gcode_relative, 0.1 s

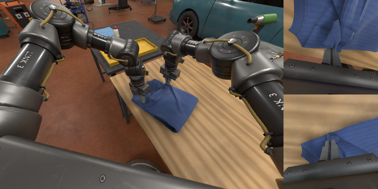R 654 -52 55, 9 -6 -99, -52 -85 0, 5. L 476 81 55, -14 -22 -97, -50 -83 26, 3. Base. Head 12 52. Camera 124 15 560, 61 13 -78, 20 -98 0

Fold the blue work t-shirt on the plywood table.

T1 G91 G1 X1.1 Y1.5 Z-2.5 A0.0 B0.0 C0.0 S0.0
T2 G91 G1 X1.3 Y2.0 Z-2.6 A0.0 B0.0 C0.0 S0.1
